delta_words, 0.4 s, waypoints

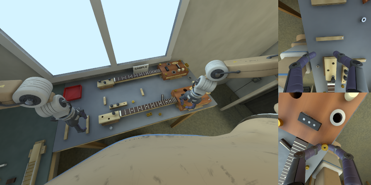R 311 581 267, 0 100 0, 68 0 -73, 13, tips 0 -15 145, 0 15 146. L -313 545 140, 0 100 0, -25 0 97, 47, tips 0 32 146, 0 -32 146. Base. Head -14 57. Camera 647, 0 84 54, 100 0 0

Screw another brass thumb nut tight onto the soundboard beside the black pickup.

R near 1 cw 55 close 13t500511496i500482492 L right 0 open 1t500500500i500499500 B500500500 E500500
